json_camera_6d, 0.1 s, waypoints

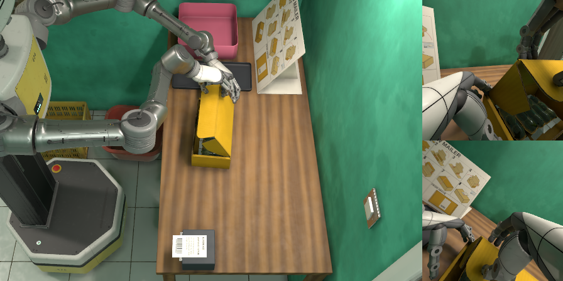R 13 -189 1770, 10 52 85, 99 -5 -9, 46, tips 14 20 134, 25 82 136, 7 82 136, -11 82 132. L 32 -173 1896, -17 96 23, -97 -21 13, 104, tips 9 10 133, 26 -115 134, 12 -113 133, -12 -113 132. Base. Camera 2418, 4 -52 -85
{"right": {"position": [0.013, -0.189, 1.770], "rotation": [0.003, -0.855, 0.518, 0.995, -0.052, -0.091], "gripper": 0.046, "thumb": [0.014, 0.020, 0.134], "index": [0.025, 0.082, 0.136], "middle": [0.007, 0.082, 0.136], "ring": [-0.011, 0.082, 0.132]}, "left": {"position": [0.032, -0.173, 1.896], "rotation": [-0.172, 0.201, -0.964, -0.970, -0.207, 0.130], "gripper": 0.104, "thumb": [0.009, 0.010, 0.133], "index": [0.026, -0.115, 0.134], "middle": [0.012, -0.113, 0.133], "ring": [-0.012, -0.113, 0.132]}, "base": [0.000, 0.000, 0.000]}

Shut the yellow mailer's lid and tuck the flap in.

{"right": {"position": [0.016, -0.188, 1.773], "rotation": [0.004, -0.855, 0.518, 0.995, -0.047, -0.085], "gripper": 0.044, "thumb": [0.013, 0.021, 0.133], "index": [0.025, 0.082, 0.136], "middle": [0.006, 0.082, 0.135], "ring": [-0.011, 0.082, 0.132]}, "left": {"position": [0.024, -0.154, 1.910], "rotation": [-0.168, 0.212, -0.963, -0.962, -0.250, 0.113], "gripper": 0.095, "thumb": [0.008, 0.010, 0.133], "index": [0.025, -0.112, 0.134], "middle": [0.004, -0.112, 0.136], "ring": [-0.012, -0.112, 0.132]}, "base": [0.000, 0.000, 0.000]}
